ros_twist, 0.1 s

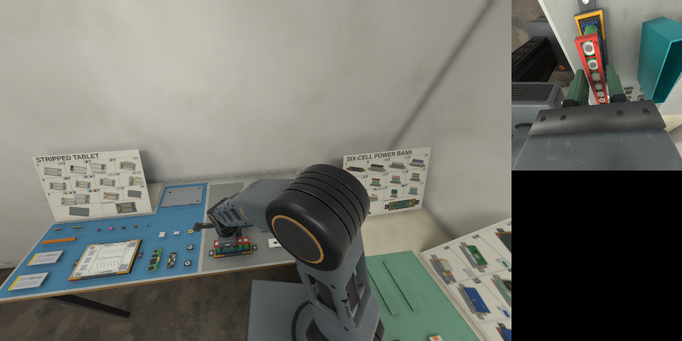R 289 289 910, 0 0 -100, 98 19 0, 31. Base. Camera 22 173 1530, 72 6 -69, 8 -100 0

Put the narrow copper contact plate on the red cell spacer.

twist: {linear: {x: 0.005, y: -0.004, z: 0.069}, angular: {x: 0.00, y: 0.00, z: 0.00}}
gripper: {position: 0.031}
cmd_vel: {linear: {x: 0.000, y: 0.000}, angular: {z: 0.00}}
